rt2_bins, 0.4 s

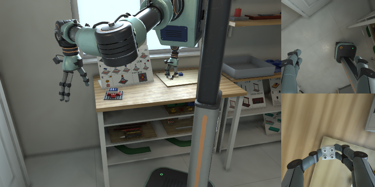R 218 -525 74, 9 14 -99, 83 -55 0, 25, tips 0 -21 144, 12 21 146, -12 21 146. L 368 395 336, 0 0 -100, 0 -100 0, 126, tips 0 75 145, 12 -74 147, -12 -74 147. Base. Camera -182 1078 717, 34 -84 -43, -93 -37 -1

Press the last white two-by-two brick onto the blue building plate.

0 180 179 135 128 129 103 234 128 128 128 128 128 128 128 128 128 128 128 128 128 128 128 0 128 128 128 128 128 128 128 128 128 128 128 128
